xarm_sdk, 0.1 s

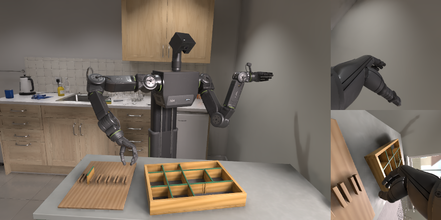R 442 -459 108, 48 -20 -86, 28 96 -6, 17, tips 12 25 104, 18 54 105, 3 54 105, -10 55 102, -23 56 92. L 398 476 483, 77 63 3, 63 -78 0, 81, tips 13 10 103, 18 -89 104, 3 -90 105, -11 -90 102, -24 -88 86. Base. Camera 1294 -730 578, -86 45 -24, 46 89 3
right.set_servo_cartesian([441.9, -459.3, 107.7, -175.7, 30.8, 165.7])
right.set_gripper_position(176)
right.move_thumb(12.3, 24.7, 104.1)
right.move_index(17.6, 53.9, 105.3)
right.move_middle(3.5, 54.3, 105.4)
right.move_ring(-10.5, 54.6, 102.3)
right.move_little(-23.3, 56.1, 91.5)
left.set_servo_cartesian([398.3, 476.0, 482.6, -4.6, -88.3, -136.2])
left.set_gripper_position(850)
left.move_thumb(12.7, 10.4, 103.3)
left.move_index(17.7, -89.0, 104.3)
left.move_middle(3.4, -89.5, 105.2)
left.move_ring(-10.5, -90.1, 102.1)
left.move_little(-23.6, -87.9, 85.7)
base.move(0.0, 0.0, 0.0)

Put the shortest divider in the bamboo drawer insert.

right.set_servo_cartesian([395.4, -534.8, 100.9, -175.9, 31.3, 161.6])
right.move_thumb(12.1, 24.7, 104.1)
right.move_index(17.6, 54.2, 105.8)
right.move_ring(-10.5, 55.0, 102.3)
right.move_little(-23.4, 55.8, 91.5)
left.set_servo_cartesian([398.6, 476.1, 482.5, -2.7, -88.3, -138.1])
